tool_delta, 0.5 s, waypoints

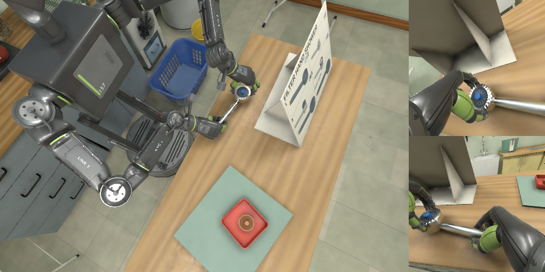R 3 769 335, 43 72 54, 78 0 -63, 10, tips 15 28 124, 15 63 126, 7 44 67, -10 42 59, -22 40 54. L 95 734 451, -1 100 0, -100 -1 7, 61, tips 15 -6 124, 23 -83 125, 6 -82 125, -10 -41 57, -21 -41 52. Base. Camera 783, -9 94 33, 100 9 0

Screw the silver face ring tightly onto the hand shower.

R501500501500500500490t501511498i502489496m500500497r500501498l501501498 L501501499501501591485t502463494i498520497m500519495r499499499l500500499 B500500500
